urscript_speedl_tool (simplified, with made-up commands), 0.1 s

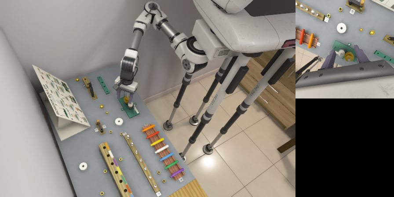R -40 924 663, -7 98 -20, -93 1 36, 58. Base. Camera 1056, 8 81 59, 100 -10 0

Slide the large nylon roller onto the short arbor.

speedl(in_tool([0.129, 0.002, 0.154, 0.13, -0.44, -0.45]), a=5)
rq_move(116)
set_base([0.000, 0.000, 0.00])
